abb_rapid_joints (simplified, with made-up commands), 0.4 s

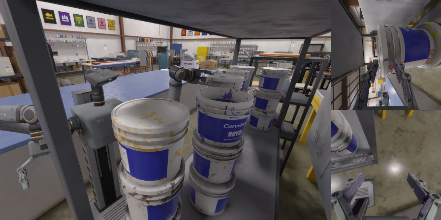R joints 31 121 135 109 -79 -136, 385 -332 1135, 43 -16 -89, -11 -99 12, 106. L joints 78 6 95 -68 -100 -83, 496 463 1392, 26 95 -19, -5 -19 -98, 42. Torso joints 632. Camera 922 -334 1557, -64 66 -39, 72 70 1
T_ROB_R: MoveAbsJ [31.1,120.6,134.8,109.3,-78.9,-136.1], v10, fine, tool0;
T_ROB_R: g_MoveTo 105.9;
T_ROB_L: MoveAbsJ [77.9,5.9,95.0,-67.7,-99.7,-82.7], v10, fine, tool0;
T_ROB_L: g_MoveTo 42.0;
Set_torso [632.1];

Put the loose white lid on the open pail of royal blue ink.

T_ROB_L: MoveAbsJ [70.6,5.7,101.4,-69.3,-89.4,-81.7], v80, fine, tool0;
